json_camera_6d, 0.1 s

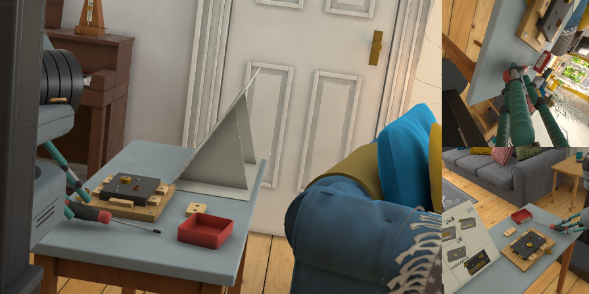R -286 112 1420, 61 76 23, 33 -51 79, 37. Camera 529, 12 -96 -24
{"arm": {"position": [-0.286, 0.112, 1.420], "rotation": [-0.720, 0.404, 0.564, 0.334, -0.511, 0.792], "gripper": 0.037}}

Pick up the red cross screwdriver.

{"arm": {"position": [-0.264, 0.077, 1.410], "rotation": [-0.821, 0.237, 0.519, 0.400, -0.409, 0.820], "gripper": 0.000}}
